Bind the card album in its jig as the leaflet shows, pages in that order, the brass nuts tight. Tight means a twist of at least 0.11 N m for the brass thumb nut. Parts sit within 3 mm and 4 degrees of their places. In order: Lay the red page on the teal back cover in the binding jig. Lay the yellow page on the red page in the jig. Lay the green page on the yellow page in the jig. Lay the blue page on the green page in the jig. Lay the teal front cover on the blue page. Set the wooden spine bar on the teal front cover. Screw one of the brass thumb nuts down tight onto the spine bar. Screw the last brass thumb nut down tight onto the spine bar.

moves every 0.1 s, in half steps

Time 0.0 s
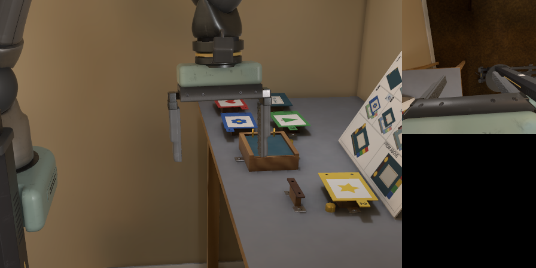C522 R508580419503599486401501486110e435492474

hold
B500495500
B500481500
B500466500
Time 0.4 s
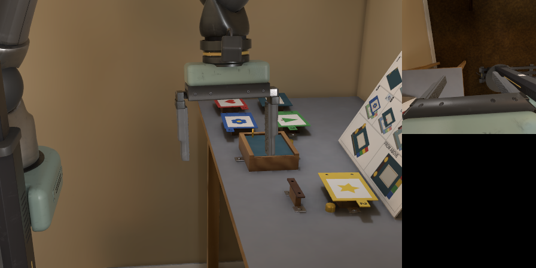C522 R513580419503599486401501486110e438492475

B499458501
B499460501
B500472500
B500488500
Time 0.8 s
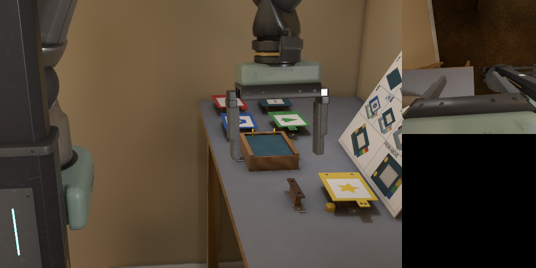C522 R529581421503599486401501485110e455492476

hold
hold
hold
hold
hold
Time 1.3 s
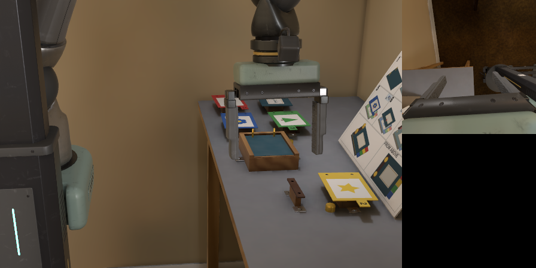C522 R528580421503599486401501485110e455492476

R501500504500502500500
R499504522503510496500
R498508549507518491500
R498512575508528485500
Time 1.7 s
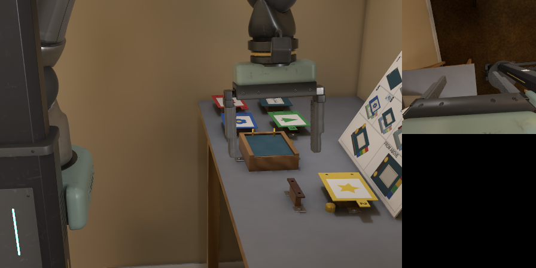C522 R528581426506599488400505493110e453491479

R497514595511536480500
R496516603511538478500
R496516603511538480500
R496516605514538482500
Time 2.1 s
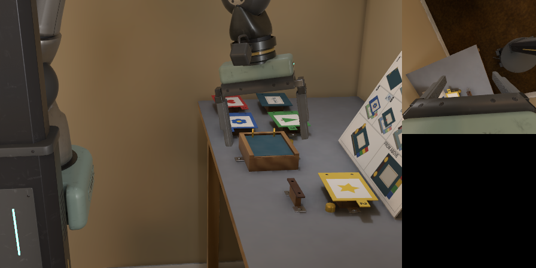C522 R527585448518598492404519522110e444486487

R496516605516538484500
R496516605516536486500
R496516605517536488500
R498516603519536489500
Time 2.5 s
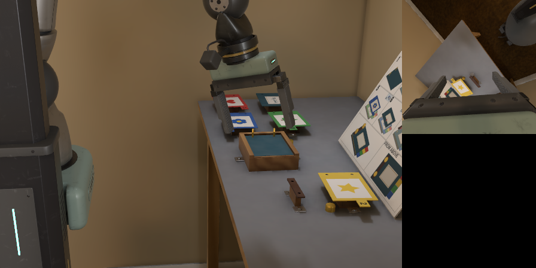C522 R526588472528596497418525551110e437483494

R498516603519536491500
R496516605521536493500
R496518605521536493500
R496518605522538495500
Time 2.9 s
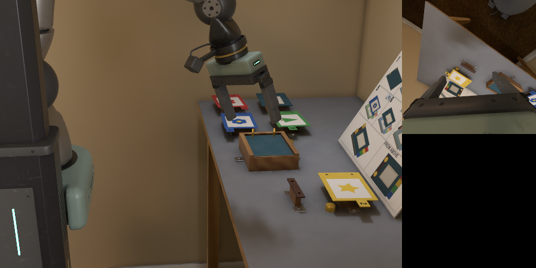C522 R526592495534594503437520575110e434483498

R496516605522538497500
R496516605524538499500
R498516605524540501500
R496516605525542503500
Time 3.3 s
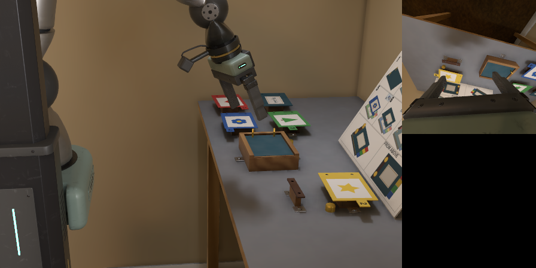C522 R525596518536593508462507592110e435483502

R496516605527542503500
R496516603525540505500e524508525
R498518603525540507500
R498516603525540509500
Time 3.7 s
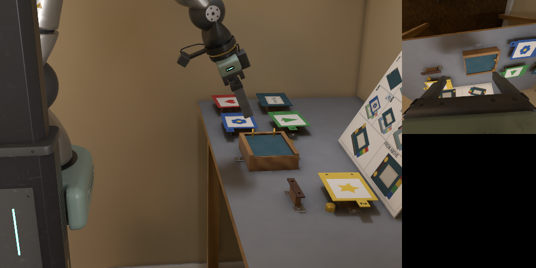C522 R524600541537592514493488599110e440485508

R496516607526540511500
R496516605524538513500
R496516603524536513500
R496516603522536515500
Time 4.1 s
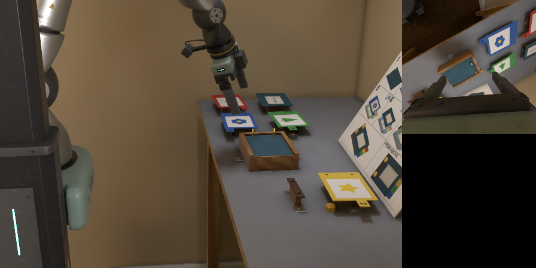C522 R523603564533592520524471593110e446488519

R496516605520534517500
R496518605520530517500
R496518603520530517500
R496516603519530522500
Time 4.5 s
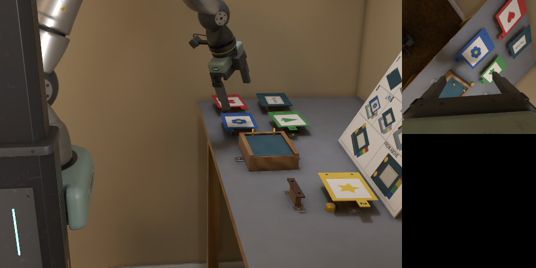C522 R523607588526593527550463578110e451494531

R498516605517530524500e534536544
R498516605517530524500e534540544
R496516603518528526500e531542548
R496516605516530528500e529548553
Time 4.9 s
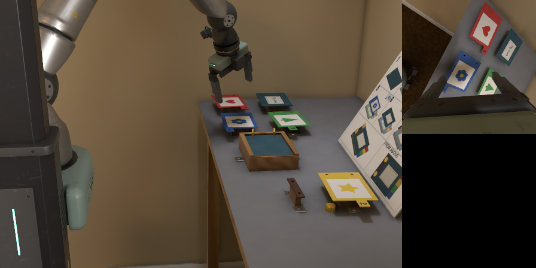C522 R522611611515593534573466559110e458503542

R498516605514532530500
R496518603513534535500
R495518602511534537500
R499522597510532533500
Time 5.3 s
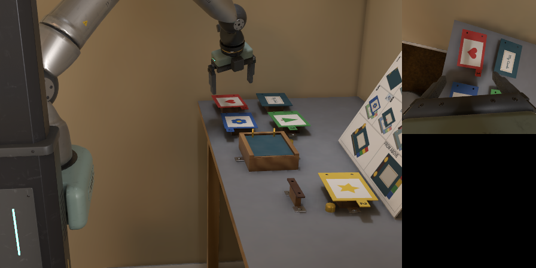C522 R521615634501592540592484535110e464517555

R498528591510528529500
R496536577509522521500
R499542565508516513500
R500540546505508507500
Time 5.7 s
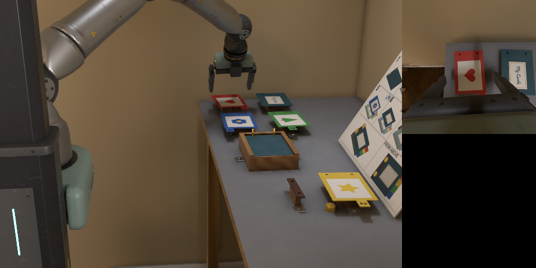C522 R520622652493589546598499517110e469533564

R500536530
R500520516
hold
hold
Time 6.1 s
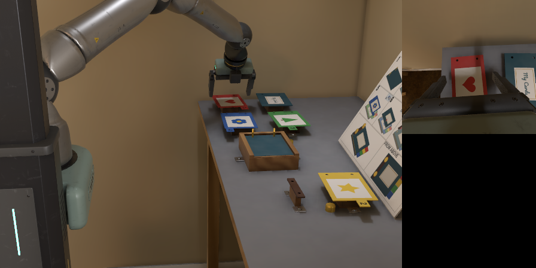C522 R520627656492588547599500516110e470539567

hold
hold
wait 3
R498512498
R496524497500502500500
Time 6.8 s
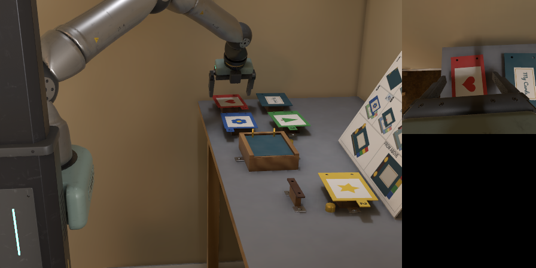C522 R520628656492588547599500517110e470539567

R496526499
R498518500
R500510500
hold
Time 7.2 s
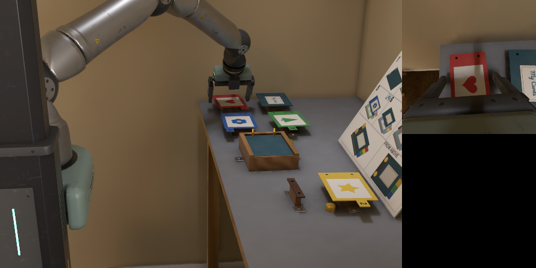C522 R520632656492588547599500516110e470540567

hold
R500500500500500500475
hold
hold
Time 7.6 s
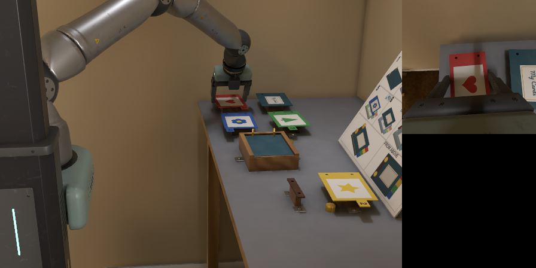C522 R520632656492588547599500516091e470540567

hold
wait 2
R500478500
R500454498
R502438486
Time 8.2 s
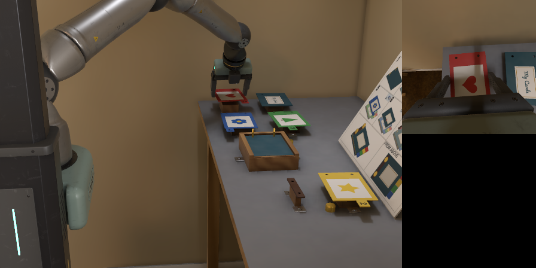C522 R520625655493588547599500516091e470538567

R506438469
R512456442498500498500
R517482419
R522496404498502500500
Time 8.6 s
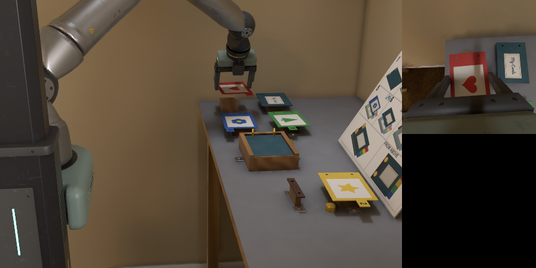C522 R523618641494588546599499515091e469526559

R521498400496502501500
R521500400496500499500
R523502400496500499500e513464444
R523500398
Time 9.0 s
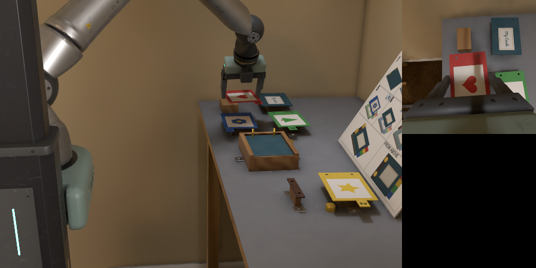C522 R528618618495590544599498514091e471516547

R521500398498502498500
R521500400496502499500
R521500400
R523500400496500501500
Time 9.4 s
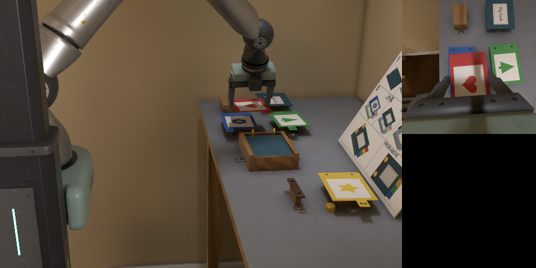C522 R532618596496590543599498513091e473510536

R523500398496502499500
R521500398
R521502398498502498500
R521500400
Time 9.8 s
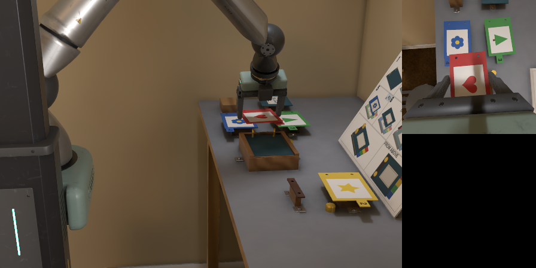C522 R537618574498591541599497512091e474506526

R521500402496500501500
R522504406496500499500e511496460
R517512419e513498462
R511520444498502500500e513506476
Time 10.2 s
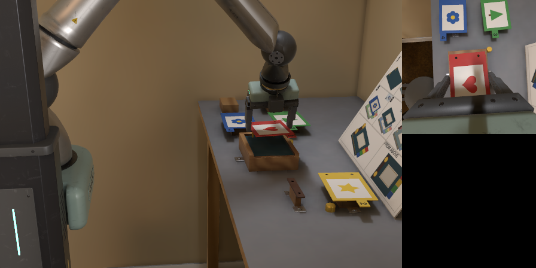C522 R541619554499592539599496512091e476505517

R507524475
R503516492
hold
hold
hold
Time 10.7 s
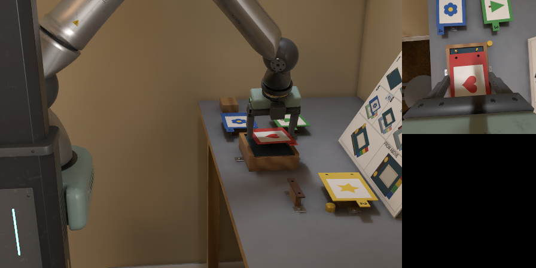C522 R542622553499592539599497511091e478506516

hold
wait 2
R497500510500500498500
R497500521
R497500523
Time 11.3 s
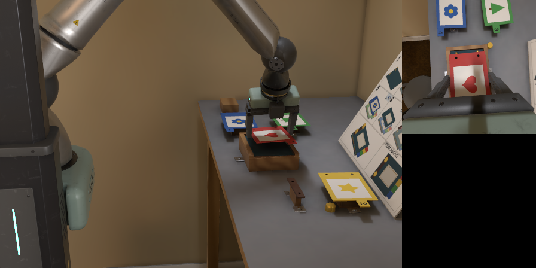C522 R541622555500592538599496511091e477506517

R498500516
R497502510
R499506506
R500508502
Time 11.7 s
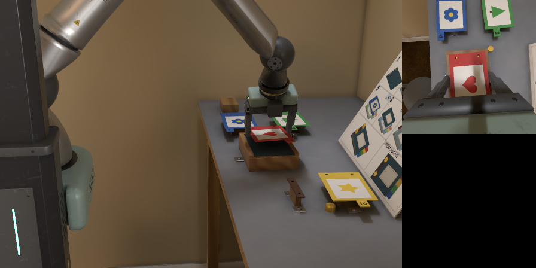C522 R541623557499592538599496511091e477507518

R500508500
R500510500
R500510500
R500512500
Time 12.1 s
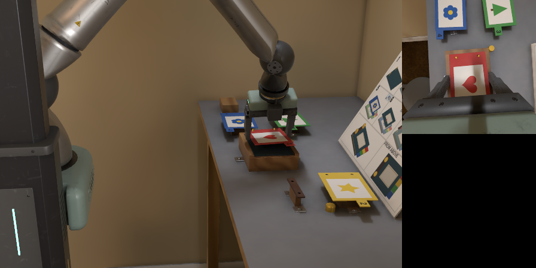C522 R541625558499592538599496511091e478508518

R500514500
R500512500
R500506500
R500504500501500504500
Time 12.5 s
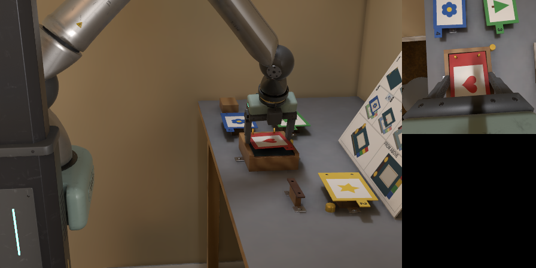C522 R541627558500592539599496511091e480509519

R500504500499502506500
R500504500499502504500
hold
hold
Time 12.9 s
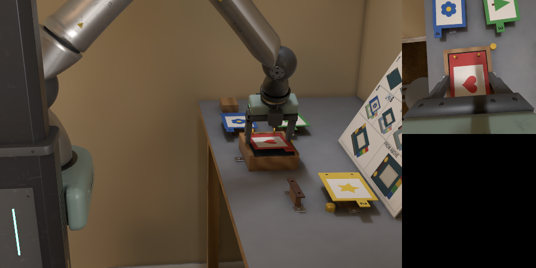C522 R541628557497592538599499510091e480510519

R500500500500500500519
hold
hold
hold
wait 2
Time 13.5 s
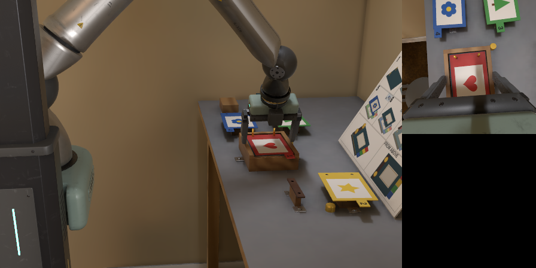C522 R541628557497592538599499510110e480510519

R500476500
R501454496
R513450480502500500500
R527462460
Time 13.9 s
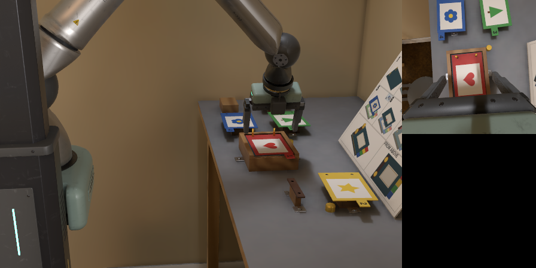C522 R543619554497592539599499510110e477507518

R544478436502502502500
R554494420504504501500
R561502411504504501500
R562502409504504501500
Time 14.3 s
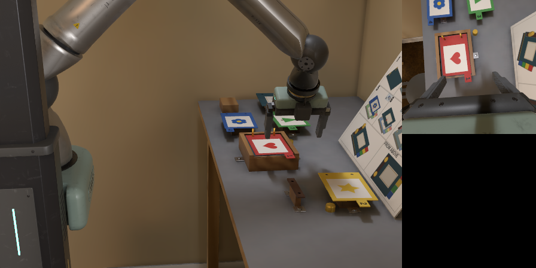C522 R555617537497591541600500508110e483510511

R561500411504504501500
R561502411504504499500e538536451
R559504413504504499500
R557510416
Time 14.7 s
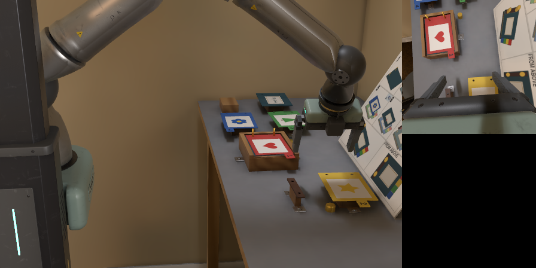C522 R568618517498590544600500505110e491518500

R551518427502502500500
R544528436502502500500
R534532449
R522530467
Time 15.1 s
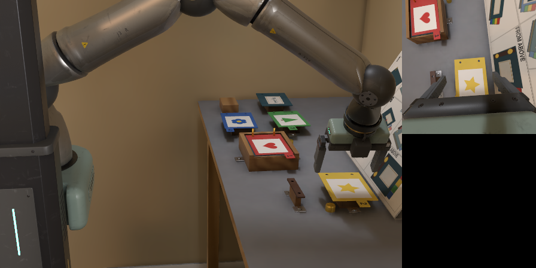C522 R577624504498589545600500505110e498529493

R510518485
hold
hold
hold
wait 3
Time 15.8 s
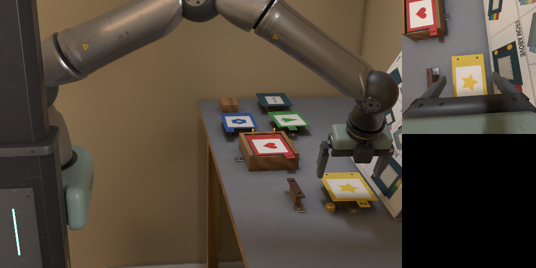C522 R578626503498589545600500504110e500532492

R498516502
R499530504500502500500
R499532504
R500522500
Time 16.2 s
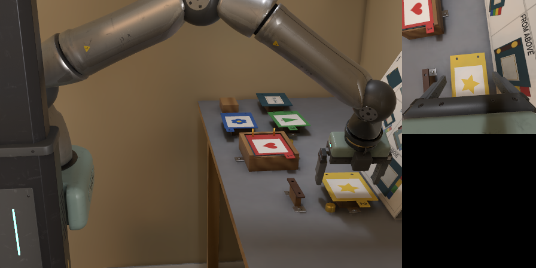C522 R577630504498589545600500504110e501534492

R500512498
hold
hold
R500500500500500500475
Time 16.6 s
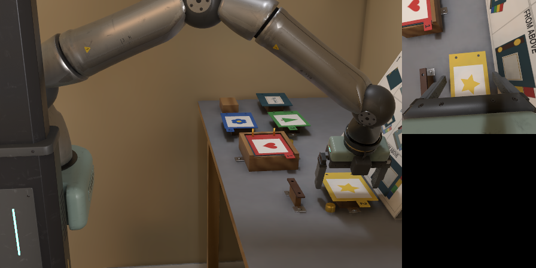C522 R577632504498589545600500504110e501535492

hold
hold
hold
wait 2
R500476500
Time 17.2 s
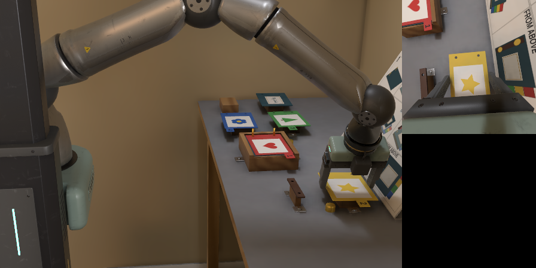C522 R577632504498589545600500504091e501535492

R498452502
R491436511
R481436525500498500500
R464456549498496500500
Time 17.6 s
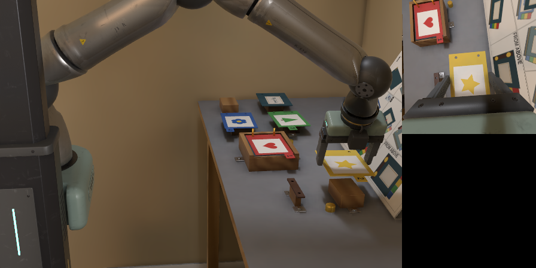C522 R574618507499589545600499504091e497526494

R449480571496496499500
R442494582496496499500
R438498583496496499500
R439500585494496499500e461456538
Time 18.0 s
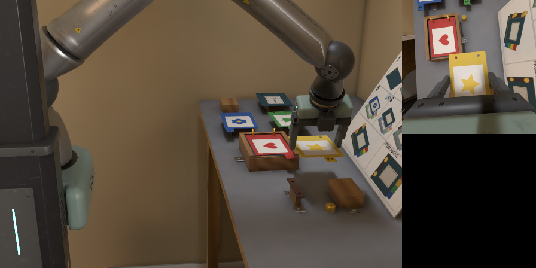C522 R561617526498591541600498507091e488515504

R439500585494496499500
R438500583496496499500
R439500585496498499500
R444502578496498499500
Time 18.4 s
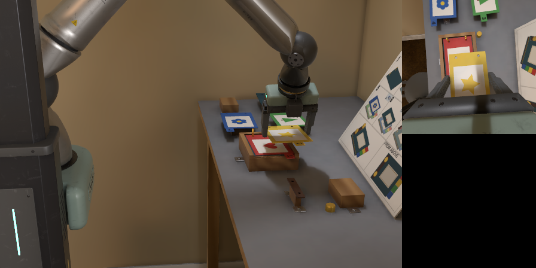C522 R548617544499593538600497509091e479507512

R451508569496496499500
R466518547
R481524525
R493518509500500500500
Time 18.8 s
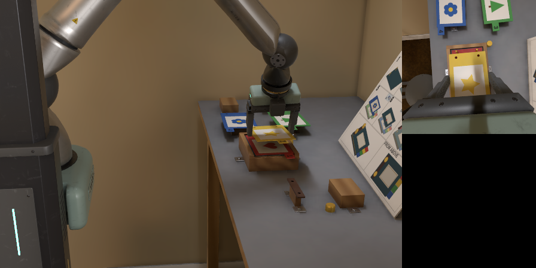C522 R541621553499593536599497511091e476505517

hold
hold
hold
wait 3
R499500510500500498500
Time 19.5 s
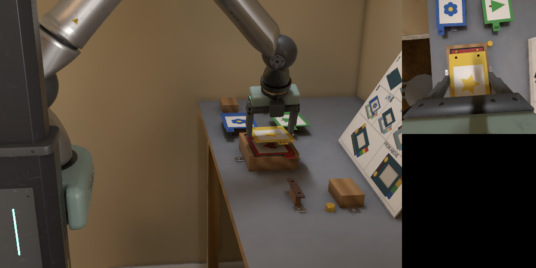C522 R541622553499593536599497511091e477506518

R498500518
R499500520498500498500
R500502516
R499506510
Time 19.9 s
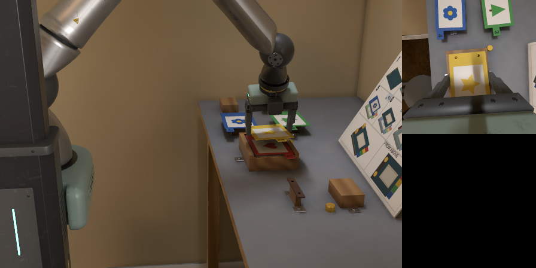C522 R541622557500594535599496511091e476506520

R499508504
R498510502
R500510500
R500510500
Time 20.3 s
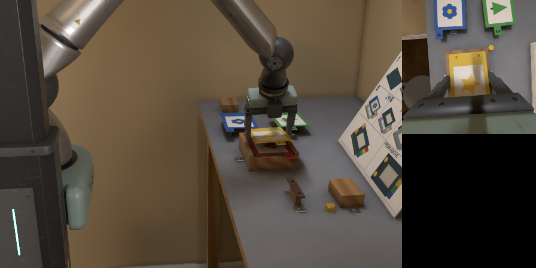C522 R541624557500594535599496511091e477507521

R500510500
R500512500
R500514500
R498512500
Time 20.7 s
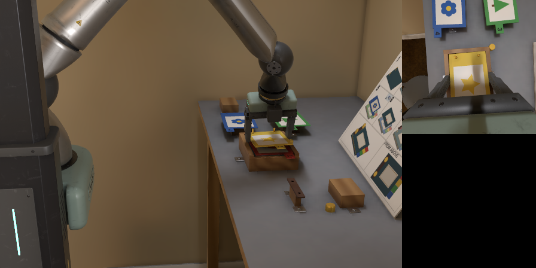C522 R541627558500594535599496511091e478508521

R500508500
R500504500501500504500
R500504500499502508500
hold
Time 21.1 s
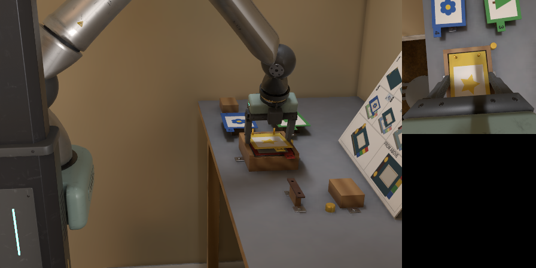C522 R541628558497594535599499510091e480510521

R500500500
hold
hold
R500500500500500500519
hold
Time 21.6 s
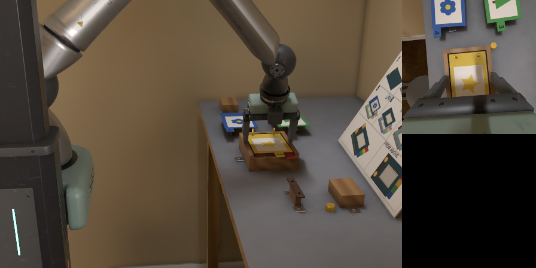C522 R541628558497594535599499510110e480510521

hold
hold
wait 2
R500478500
R500458502
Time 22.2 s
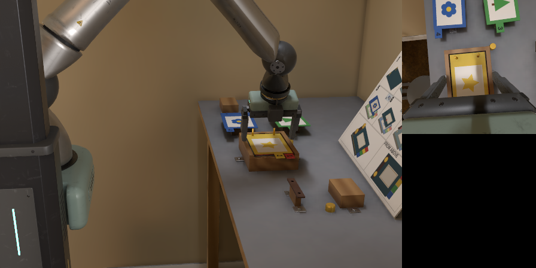C522 R541625558497594535599499510110e479509521

R506450517502498500500
R513458535
R522474560504498501500
R531492581506498501500
